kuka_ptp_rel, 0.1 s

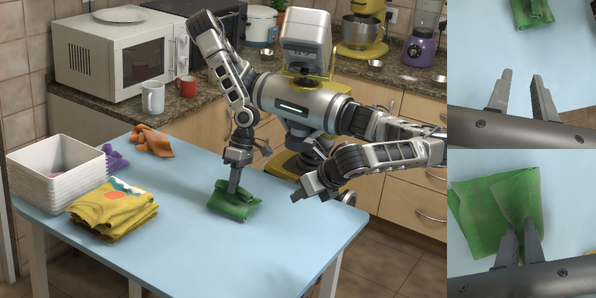R joints 139 6 -130 125 -80 40 2, 357 -19 65, 31 7 -95, 92 21 32, 9. L joints 115 58 -107 83 -38 91 -81, 439 237 189, -20 -61 -77, -95 31 0, 26. Torso joints 393. Base. Camera 1507 774 906, -72 -52 -46, -61 79 6

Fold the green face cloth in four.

R: PTP_REL {A1 0.90, A2 -1.96, A3 -0.82, A4 3.12, A5 -7.69, A6 -1.40, A7 9.29}
R: GRIP(4.8)
L: PTP_REL {A1 0.01, A2 0.04, A3 0.00, A4 0.07, A5 -0.01, A6 -0.03, A7 0.02}
